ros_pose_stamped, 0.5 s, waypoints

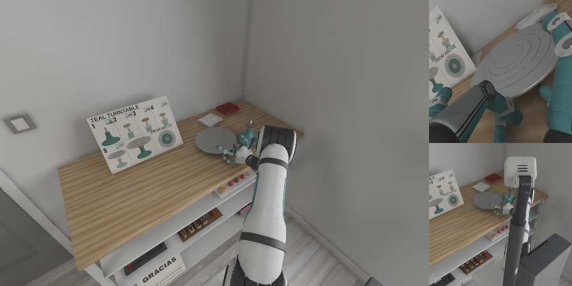R 648 -440 76, 100 1 -5, -5 0 -100, 92, tips 0 28 105, 80 -26 147, 39 55 147, -40 54 147, -80 -26 147. Base. Camera 11 133 799, 62 -46 -64, -59 -81 0
pose: {position: {x: 0.6484, y: -0.4402, z: 0.0760}, orientation: {x: -0.517, y: 0.509, z: -0.484, w: 0.489}}
gripper: {position: 0.0925}
thumb: {thumb_x: 0.0000, thumb_y: 0.0285, thumb_z: 0.1052}
index: {index_x: 0.0797, index_y: -0.0262, index_z: 0.1468}
middle: {middle_x: 0.0394, middle_y: 0.0545, middle_z: 0.1465}
ring: {ring_x: -0.0396, ring_y: 0.0541, ring_z: 0.1465}
little: {little_x: -0.0796, little_y: -0.0260, little_z: 0.1468}
base: {forward: 0.0000, left: 0.0000, turn_left: 0.000}

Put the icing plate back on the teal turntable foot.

pose: {position: {x: 0.7140, y: -0.4393, z: 0.0733}, orientation: {x: -0.516, y: 0.509, z: -0.485, w: 0.489}}
thumb: {thumb_x: 0.0000, thumb_y: 0.0285, thumb_z: 0.1002}
index: {index_x: 0.0796, index_y: -0.0263, index_z: 0.1468}
middle: {middle_x: 0.0401, middle_y: 0.0543, middle_z: 0.1465}
ring: {ring_x: -0.0398, ring_y: 0.0543, ring_z: 0.1465}
little: {little_x: -0.0787, little_y: -0.0258, little_z: 0.1468}
base: {forward: -0.0001, left: 0.0001, turn_left: 0.000}
